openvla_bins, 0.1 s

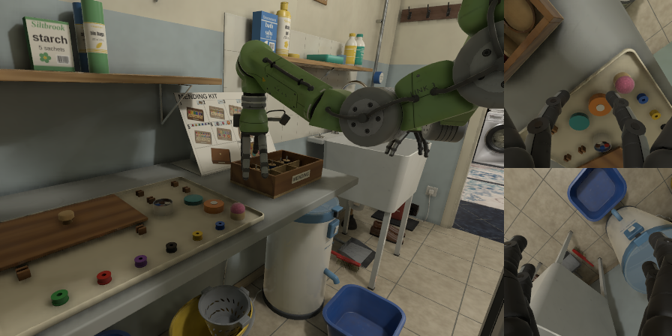R 639 -63 1176, -5 95 30, -100 -2 -9, 126, tips 18 -74 147, 18 74 147, -18 74 147, -18 -74 147. L 0 -3 730, -3 95 30, 9 30 -95, 126, tips 18 104 127, 18 -105 127, -18 -31 155, -18 31 156. Base. Camera 331, 5 -95 -31

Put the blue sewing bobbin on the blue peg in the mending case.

128 128 128 128 128 128 255 128 128 128 128 128 128 128 128 128 128 128 128 121 133 112 128 137 127 255 128 128 128 128 128 128 128 127 128 128 128 128 128 128 128
